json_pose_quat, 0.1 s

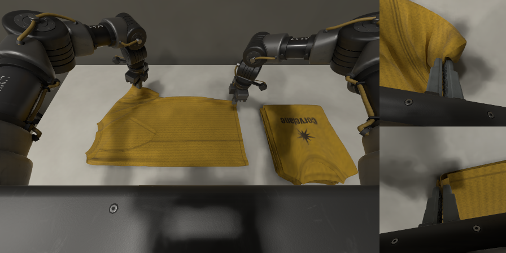R 591 -221 40, 9 -1 -100, -100 1 -9, 4. L 665 253 72, 15 22 -96, 90 -43 4, 4. Base. Head 0 60. Camera 117 0 611, 50 0 -87, 0 -100 0
{"right": {"position": [0.591, -0.221, 0.040], "rotation": [0.029, -0.704, 0.709, -0.033], "gripper": 0.004}, "left": {"position": [0.665, 0.253, 0.072], "rotation": [0.052, -0.835, -0.533, -0.123], "gripper": 0.004}, "base": [0.000, 0.000, 0.000], "head": [-0.001, 1.050]}

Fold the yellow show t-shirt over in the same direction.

{"right": {"position": [0.580, -0.222, 0.048], "rotation": [0.045, -0.706, 0.705, -0.049], "gripper": 0.000}, "left": {"position": [0.640, 0.255, 0.095], "rotation": [0.044, -0.816, -0.563, -0.123], "gripper": 0.006}}
